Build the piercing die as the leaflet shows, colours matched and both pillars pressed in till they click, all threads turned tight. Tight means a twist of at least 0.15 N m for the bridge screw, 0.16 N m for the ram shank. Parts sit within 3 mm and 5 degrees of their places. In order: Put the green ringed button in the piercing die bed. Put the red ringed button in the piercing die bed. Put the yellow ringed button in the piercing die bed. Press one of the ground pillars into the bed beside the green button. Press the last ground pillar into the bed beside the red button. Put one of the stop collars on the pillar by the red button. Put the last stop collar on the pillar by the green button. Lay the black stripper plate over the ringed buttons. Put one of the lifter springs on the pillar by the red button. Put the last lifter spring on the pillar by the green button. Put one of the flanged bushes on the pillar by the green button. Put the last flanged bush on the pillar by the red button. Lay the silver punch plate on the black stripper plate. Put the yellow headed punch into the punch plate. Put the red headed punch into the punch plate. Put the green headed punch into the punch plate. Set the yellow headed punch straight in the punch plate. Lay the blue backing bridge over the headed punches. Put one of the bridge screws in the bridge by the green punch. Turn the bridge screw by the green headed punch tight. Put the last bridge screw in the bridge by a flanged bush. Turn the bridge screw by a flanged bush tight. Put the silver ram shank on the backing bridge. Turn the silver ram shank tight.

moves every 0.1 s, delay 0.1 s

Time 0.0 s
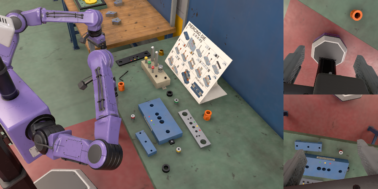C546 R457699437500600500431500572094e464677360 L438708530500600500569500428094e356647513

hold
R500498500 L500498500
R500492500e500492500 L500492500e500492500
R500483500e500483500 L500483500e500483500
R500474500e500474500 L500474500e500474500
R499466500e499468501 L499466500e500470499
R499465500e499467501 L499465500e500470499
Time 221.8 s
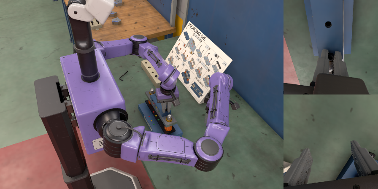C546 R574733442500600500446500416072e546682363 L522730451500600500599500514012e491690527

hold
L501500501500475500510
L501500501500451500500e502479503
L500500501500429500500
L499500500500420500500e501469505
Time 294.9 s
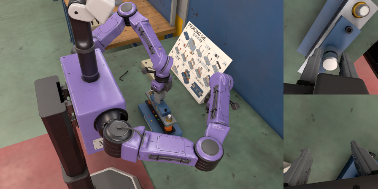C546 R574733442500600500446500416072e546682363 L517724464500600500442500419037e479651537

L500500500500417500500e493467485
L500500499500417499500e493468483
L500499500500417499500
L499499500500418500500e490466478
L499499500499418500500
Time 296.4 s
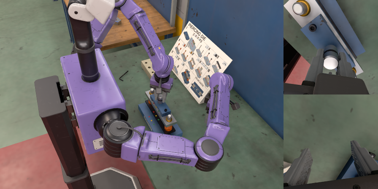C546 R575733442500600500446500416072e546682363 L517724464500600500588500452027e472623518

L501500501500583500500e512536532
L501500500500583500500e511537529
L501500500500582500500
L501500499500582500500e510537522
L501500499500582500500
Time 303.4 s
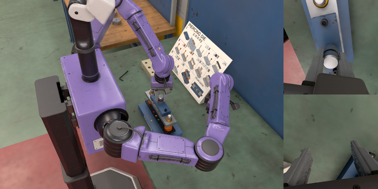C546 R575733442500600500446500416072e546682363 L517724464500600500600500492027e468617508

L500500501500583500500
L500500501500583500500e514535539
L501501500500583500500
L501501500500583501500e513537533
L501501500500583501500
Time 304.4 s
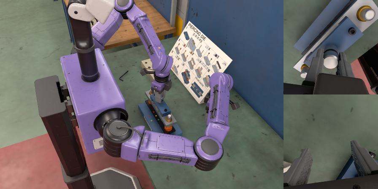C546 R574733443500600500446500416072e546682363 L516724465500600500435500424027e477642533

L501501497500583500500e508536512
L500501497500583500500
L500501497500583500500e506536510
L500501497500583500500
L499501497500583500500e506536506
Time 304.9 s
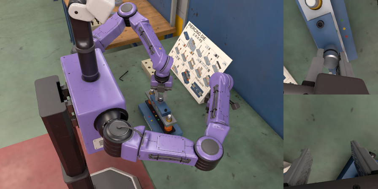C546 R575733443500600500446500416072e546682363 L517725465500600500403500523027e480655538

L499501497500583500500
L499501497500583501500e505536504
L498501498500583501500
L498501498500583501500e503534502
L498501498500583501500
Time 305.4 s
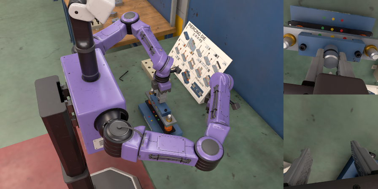C546 R575733442500600500446500416072e546682363 L517725464501600500476500597027e482668540

L498501499501583501500e504534497
L498501499501583500500
L498501500501583500500e502535496
L498501500500583500500
L499501500500579500500e501533493
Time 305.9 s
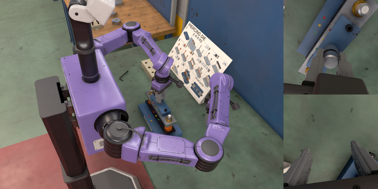C546 R575733442500600500446500416072e546683363 L517725464500600500575500566027e483680540

L499501501500559500500
hold
hold
hold
hold
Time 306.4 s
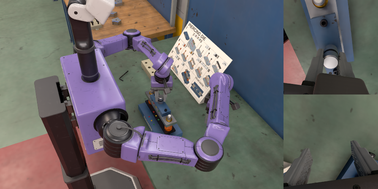C546 R574733442500600500446500416072e546682363 L517725464500600500600500499027e483689538

hold
L500501501500477500510
L500501501500453500500e500481504
L500500500500432500500
L499499499500424500500e500470504
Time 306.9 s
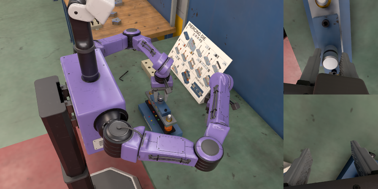C546 R574733442500600500446500416072e546682363 L517725464500600500599500514037e482687539

L499499499500422500500
L500499500500421500500e498470503
L500500501500421499500
L500500501500420499500e498470500
L500499500500421500500
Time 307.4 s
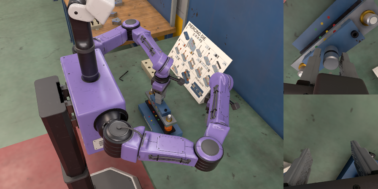C546 R574733442500600500446500416072e546682363 L517725464500600500539500592037e482675540

L500499499499421500500e497471499
L500499499499421500500
L500500500500421500500e497472496
L500500500500420500500
L500500500500421500500e496471494
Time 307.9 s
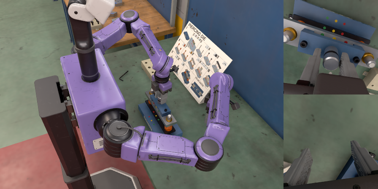C546 R574733442500600500446500416072e546682363 L517725464500600500440500580037e481663540

L500499500500421500500
L499499500500421500500e495470492
L499499500500421500500
L500500500500420500500e494470490
L500500500500420500500
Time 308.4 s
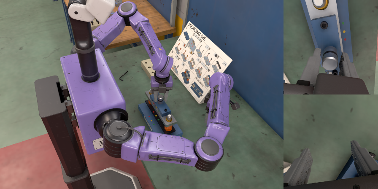C546 R574733442500600500446500416072e546682363 L517725464500600500401500487037e479651537

L500500500500420500500e493469486
L500499500500421500500
L500499500500421499500e491468482
L500499500500421499500
L500500501500421500500e490468477
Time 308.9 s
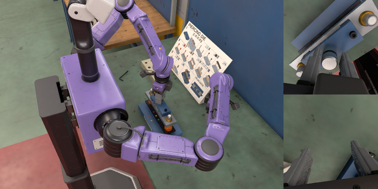C546 R574733442500600500446500416072e546682363 L517725464500600500462500407037e477638530

L500499501500421500500
L500500500499421500500e489469472
L500499500500421499500
L500500500500421499500e488471467
L500499500500421500500
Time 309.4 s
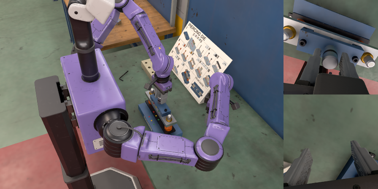C546 R574733442500600500446500416072e546682363 L517725464500600500562500421037e473626520

L500499500500421500500e487475462
L500499500500421500500
L500500500500425500500e483477451
L500500500500444499500
L500500500500471499463
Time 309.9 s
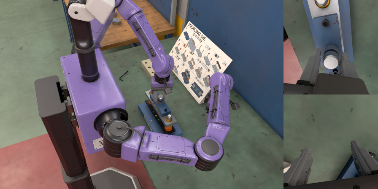C546 R574733442500600500446500416072e546682363 L517725464500600500599500514037e467616504

L500499501500511499500
L500500501500544500500
L499500500500568500500e512516538
L499500500500578500500
L499500500500582500500e515526547
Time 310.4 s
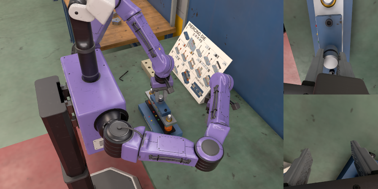C546 R575733442500600500446500416072e546682363 L517725464500600500600500506027e467615503

L500500500500583500500
L500500500500583500500e515532544
L500500500499583501500
L500500500500582501500e514536538
L500500500500582501500
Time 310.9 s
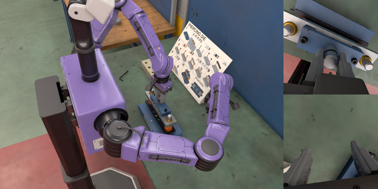C546 R574733442500600500446500416072e546682363 L517725464501600501552500414027e472625520

L501500499500582501500e512537530
L501500499500583501500
L501500499500583501500e510537523
L501500499500583500500
L501500498500582500500e508536518
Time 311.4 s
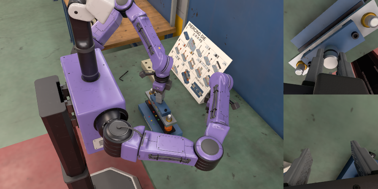C546 R574733443500600500446500416072e546682363 L517725464500600500448500415027e477639531

L500500498500582500500
L500500498500582500500e508536514
L500500498500583500500
L500500498500583500500e506535511
L500500498500583500500
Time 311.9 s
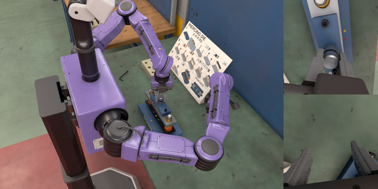C546 R575733443500600500446500416072e546682363 L517725465500600500400500507027e479652537

L499500498500583500500e505535507
L499500498500583500500
L499500498500583501500e505535504
L499500498500583501500
L498500498500583501500e504533501
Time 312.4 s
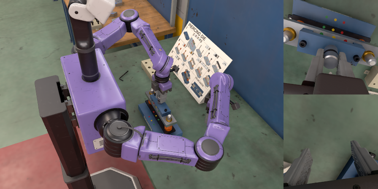C546 R575733442500600500446500416072e546682363 L517725464501600500461500592027e481664540

L498500499500583500500
L498500499501583500500e503534498
L498500499501578500500
L499500500501558500500
L499500500500535500500
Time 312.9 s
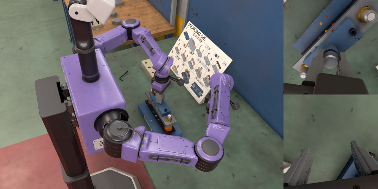C546 R575733442500600500446500416072e546682363 L517725464500600500563500578027e482677540

hold
hold
hold
hold
L500500499500501500517
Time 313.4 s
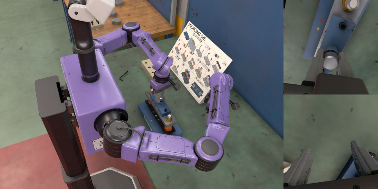C546 R574733442500600500446500416072e546683363 L517725464500600500583500556027e482680540

hold
hold
hold
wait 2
L500498500
L500490500
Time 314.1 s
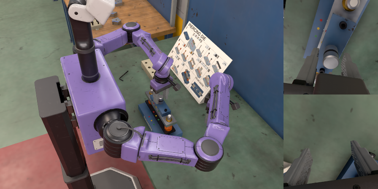C546 R574733442500600500446500416072e546683363 L517725464500600500583500555044e482680540

L498480502500499500500
L494466507500492500500e495474504
L487458514500482500536e486464511
L477461524500468500500e473461520
L469469532500457500500e461463527
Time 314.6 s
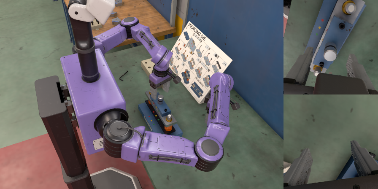C546 R575733442500600500446500416072e546682363 L515715466501600500578500563079e481673541

L464477538500449500500e450467531
L462481540500446501500e445473530
L461483541500445501500e440478528
L462484539500446501500
L466486535500452501500
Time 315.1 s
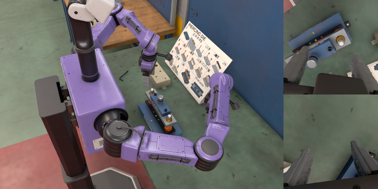C546 R574733442500600500446500416072e546682363 L502706481501600500522500597080e463661553

L472488528500460501500
L482492518500474501500
L490496510
hold
hold
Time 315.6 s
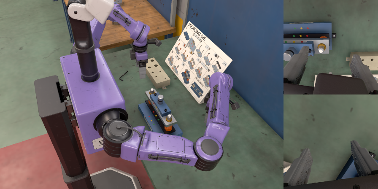C546 R574733442500600500446500416072e546682363 L493702490500600500480500598080e446657558

L500500500500499500500
L500500500
hold
hold
hold
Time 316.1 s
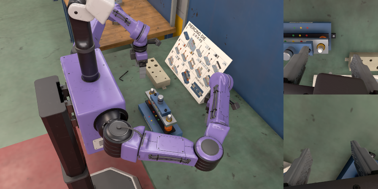C546 R574733442500600500446500416072e546682363 L493702490500600500479500598080e446657558

hold
hold
hold
hold
hold
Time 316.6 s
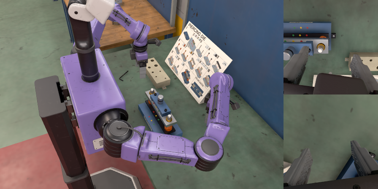C546 R574733442500600500446500416072e546682363 L493702490500600500479500598080e446657558

done
